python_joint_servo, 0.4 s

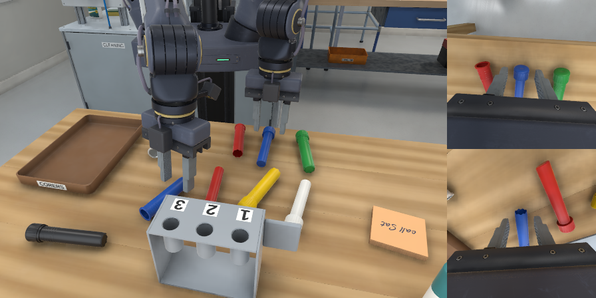R joints -27 86 -28 32 5 66 51, 667 14 30, 10 -6 -99, 50 86 0, 42. L joints 2 46 3 103 -40 34 23, 481 187 31, 6 -1 -100, 19 98 0, 46. Torso joints 533. Camera 1077 134 389, -81 -7 -58, -7 100 -2
right.servo_j([-0.464, 1.507, -0.496, 0.558, 0.087, 1.154, 0.884])
right.gripper.move(0.042)
left.servo_j([0.030, 0.801, 0.045, 1.794, -0.695, 0.597, 0.395])
left.gripper.move(0.046)
torso.move(0.533)

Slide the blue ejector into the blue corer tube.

right.servo_j([-0.456, 1.530, -0.494, 0.554, 0.087, 1.132, 0.887])
left.servo_j([0.042, 0.836, 0.047, 1.788, -0.732, 0.571, 0.424])
